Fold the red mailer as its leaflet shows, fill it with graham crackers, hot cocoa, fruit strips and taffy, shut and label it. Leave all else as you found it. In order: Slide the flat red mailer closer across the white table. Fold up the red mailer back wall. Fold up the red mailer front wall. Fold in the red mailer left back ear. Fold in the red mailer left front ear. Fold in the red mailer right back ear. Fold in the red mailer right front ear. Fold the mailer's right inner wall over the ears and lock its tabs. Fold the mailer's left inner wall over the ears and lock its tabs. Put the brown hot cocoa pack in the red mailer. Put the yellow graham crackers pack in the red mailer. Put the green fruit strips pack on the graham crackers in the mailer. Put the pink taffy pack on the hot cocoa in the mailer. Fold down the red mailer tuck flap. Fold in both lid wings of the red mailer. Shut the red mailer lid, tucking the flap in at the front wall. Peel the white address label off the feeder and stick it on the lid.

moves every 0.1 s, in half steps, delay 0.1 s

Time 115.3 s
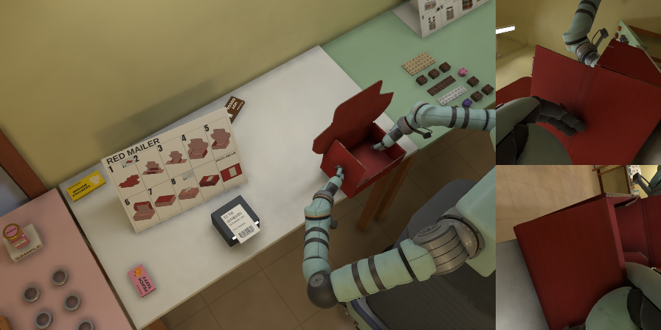C561 R617901494467589532428499430018t511521606i517549603m504554603e717855484 L569885450497576565439551439060t513495605i520426605m504418606e551832343

R465508464503506497500t506545478i500488495m500493498 L552532532477506519500i505469490m501497500
R501498502500500500500t506547478 L501498502500500500500t500501500i506463490
Ri500496498m500497499 L495486497506500492500i506451490m502481501
R507498505 Lm503486500
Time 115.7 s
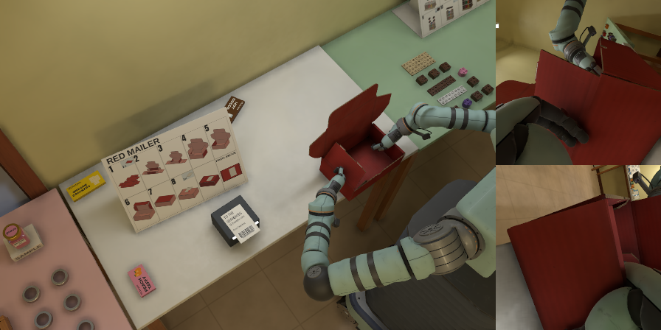C561 R616901493467589532428498431011t511520606i517539599m504548602e716855484 L569886450495578563438547437051t513495605i518435606m502427605e549831344

Lm503492499
Lm502499500
Li506475490m500508500
Li507476491m499510500
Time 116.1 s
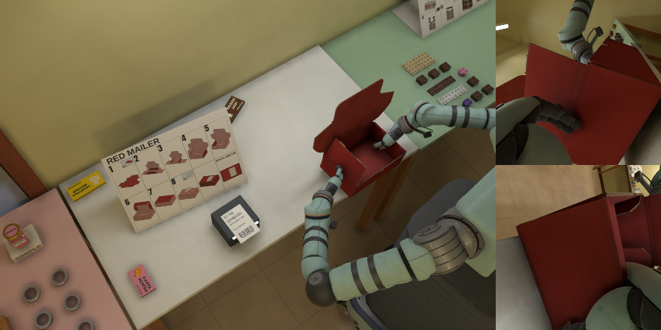C561 R618901495468589533428499431007t511525606i517542600m504548602e718854485 L568886449495577563438547438066t513496605i517419605m505415605e549831343

Li507477492
Li508479493m499504500
Li508480493
Li508480494
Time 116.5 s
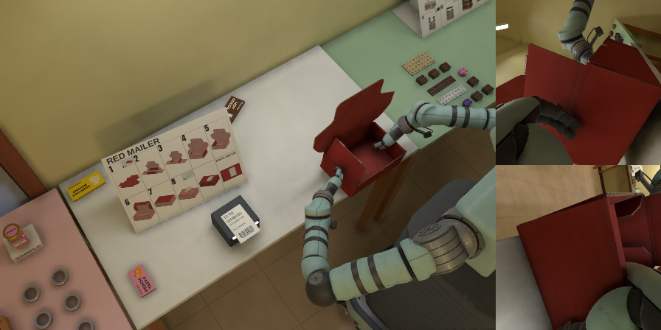C561 R618901495468589533427500431007t511526606i517543600m504548602e718854485 L568886449495577563438547437061t513496605i516419605m504424605e549831343

Li508481494
Li508481495
Li508481495
Li508481495
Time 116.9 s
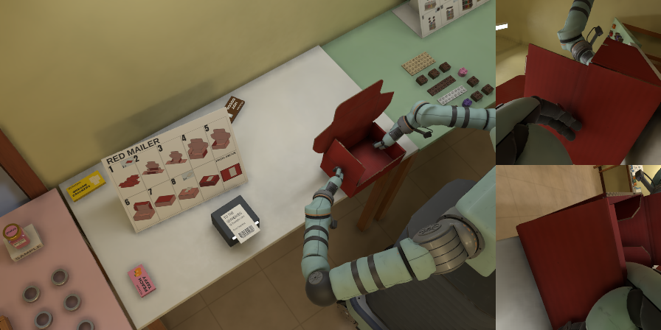C561 R618901495468589534427500431007t511526606i517543600m504548602e718854485 L568886450495577563438547437060t513496605i517422605m503425605e549831343

L509504505
L507506502500500500500i507481495
L503510500502500499500
Ri500495498 L500516497502502499500i505482496
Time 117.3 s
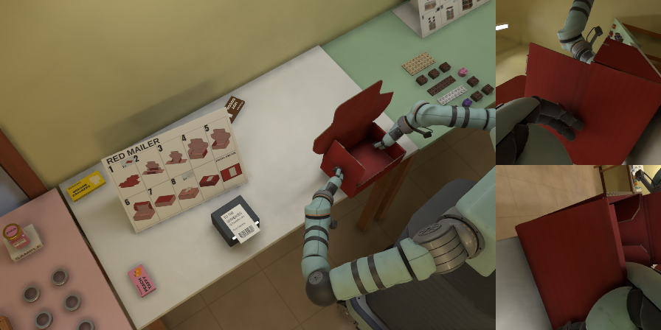C561 R618901495469589534427500431007t511526606i517543600m504548602e718854485 L568886449495577564438548438059t513496605i519423605m503425605e550831343

L499518498503500497500i504483496
L499520498502500496500i503485497
L499522498502500496500i503487497
L499522498503500495500i502490498
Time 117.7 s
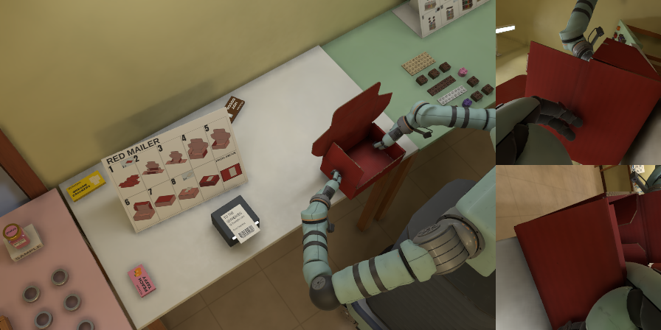C561 R617901495469589534427501432007t511526606i517543600m504548602e717854485 L567889448498575566440551439061t513496605i520419605m503425605e552835342

L499520498505498496500i501493498
L500520497503498497500i501495499
L502516499i500498499
Ri499493497 L500508500500500500500i500499500
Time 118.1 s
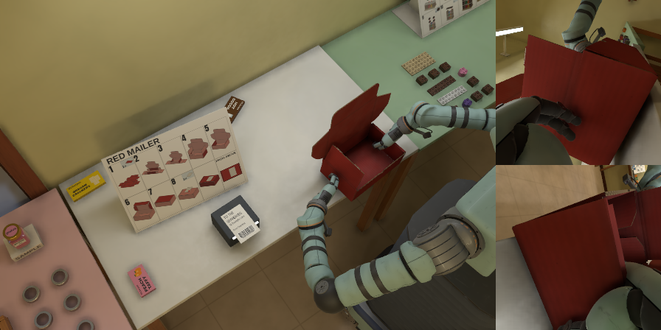C561 R617901495469589534427501432006t511527606i518544601m504548602e717854485 L566893447502573568442556441063t513496605i520416604m503425605e556840341

Li500501500
Rt506536481i499491496 L503500500i500501500
Li500502500
Ri500489495 Li500502500
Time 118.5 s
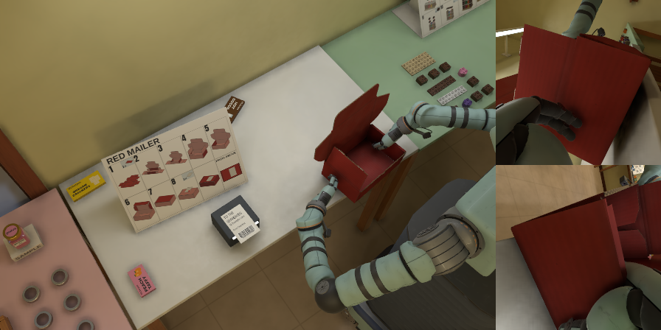C561 R617901495469589534427500432004t511530605i516546602m504548602e717854485 L565894447502573569442557441061t513496605i519420605m503425605e556841341

Li499502500
Ri501488494 Li499501500
Rm500499499 Li499501500
hold
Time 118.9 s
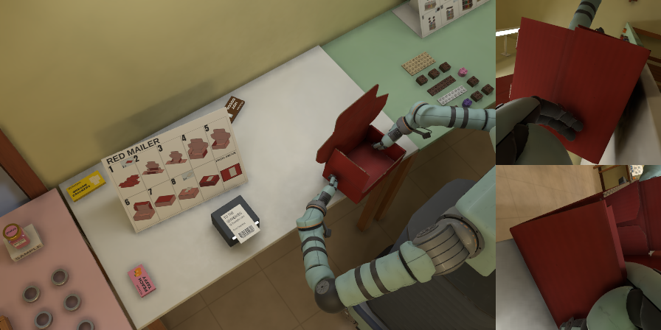C561 R617901494469589533427500431004t511531605i515547602m504548602e717854485 L566895447502573568442557441059t513496605i518424605m503425605e556841341

hold
hold
Li500499500
R500500497501500502500 L504498499502500499500
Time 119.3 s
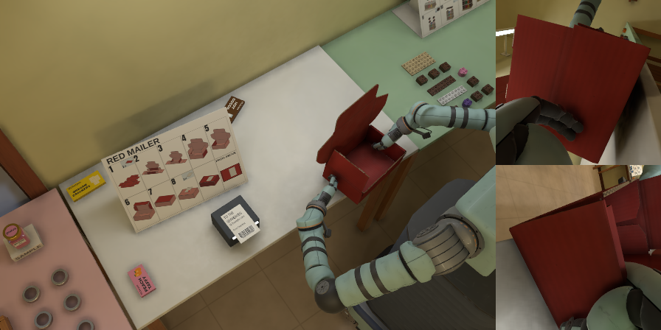C561 R617901494468589533427500431004t511531605i516547602m504549601e717854485 L566895447502573568442556441058t513496605i518425605m503425605e556841341

R499500496504500499500 L509496495506500498500
R498502494507498496500t506533483i501486494 L511494491507500496500
R498502494509498495500 L509492492509498495500
R498504494508500494500 L508488494511498491500i501496500
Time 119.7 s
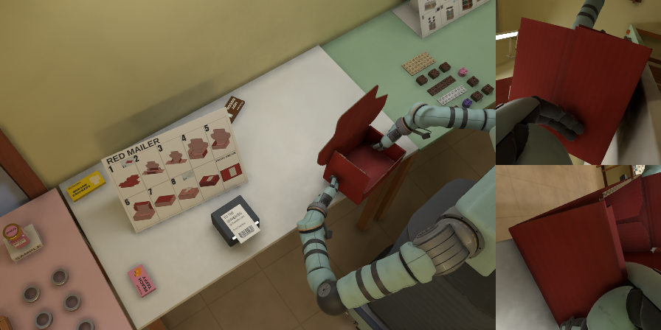C561 R616901494470589535428503431004t511532605i517548602m504549602e716854485 L567894446503571571443559443057t513496605i517428605m503425605e558842340

R498506494508500494500 L505484493512500490500
R498506494506500495500 L505478496514500488500i501494500
L507472499518498485500
R499506496503498497500 L514466501520498483500i500493500
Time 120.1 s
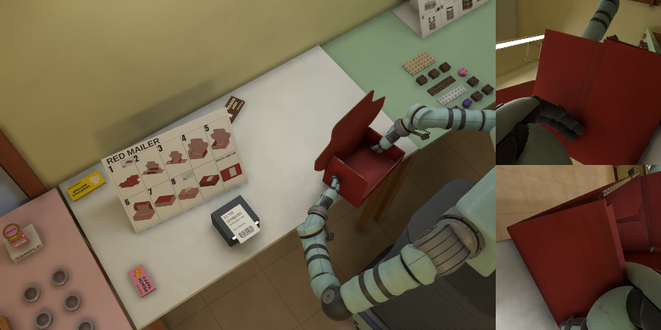C561 R616901493474588539428509432004t511532605i521547602m504549601e714855485 L568891445508564577448568448056t513496605i518429605m503425605e561845337

L518462506520498483500i500492500
Rt506532483i496485493m500498500 L522462510520500483500
L524464514520500483500
L520472512514500486500
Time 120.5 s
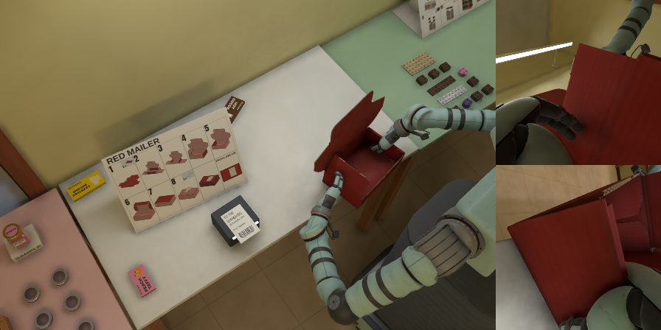C561 R616901493474588540428510431004t512532605i520547602m504549602e714855485 L571883446514551585459581459059t513496605i517424606m503425605e566850336

L511486507
Li501500500
L500498500
Rt507531483i498484492 Li501501500
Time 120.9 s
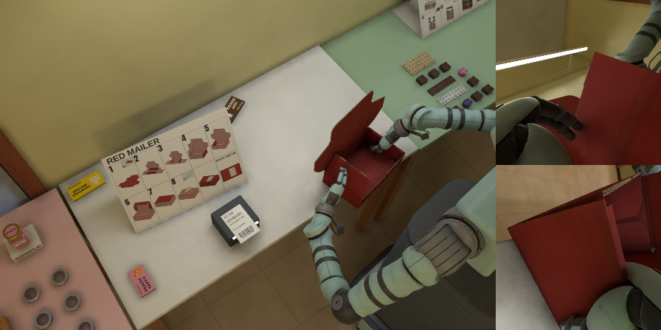C561 R616901493475588540428510431004t511532605i518547602m504549602e713855485 L574879448517544588464586464059t513496605i518422606m503425605e568852337

Li500502499
hold
L502498496i500502500
R502506496
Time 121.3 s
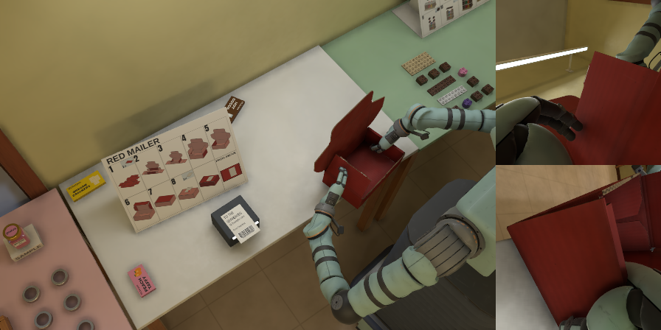C561 R616901493474588540428510431004t512532605i521547602m504549602e713855485 L574879448517544588464586464059t513496605i518424605m503425605e568852337

Ri495484491 Li500502500
hold
hold
R500508497 L516504510497498503500
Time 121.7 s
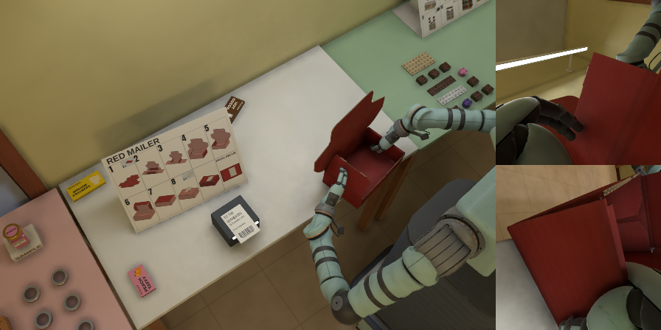C561 R616901493474588540428510431004t512532605i519547602m504549602e714855485 L574879448517544588464586464058t513496605i518426605m503425605e568852336

L532510520492498506500i500500501
R500510497 L532512523485500513500
L521512522477502519500
Rt506535480i499490496m500499499 L513512518474502522500i501500500
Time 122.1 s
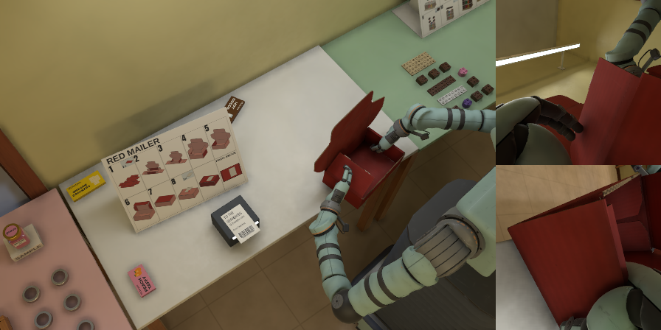C561 R616901493475588540428510431004t511532605i518547602m504549602e713855485 L579882451514550585460582458059t512497605i517426605m503425605e568852338

L508512519472500523500
L507510518471500524500t503491501i500504500m500503500
L504510515472502526500
L505514512472502526500
